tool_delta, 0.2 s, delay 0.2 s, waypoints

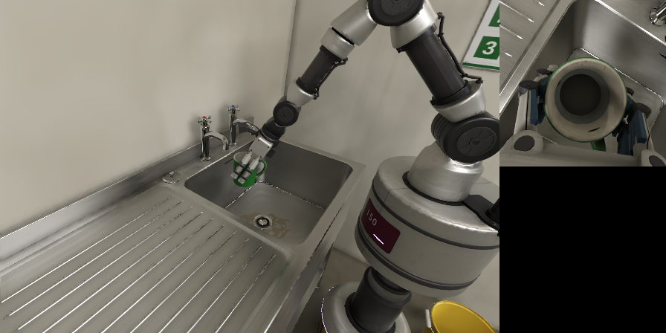R 5 468 722, -45 89 14, 29 0 96, 75. Camera 840, 3 53 85, 100 -6 0

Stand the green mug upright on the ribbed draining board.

R538340498514501473490
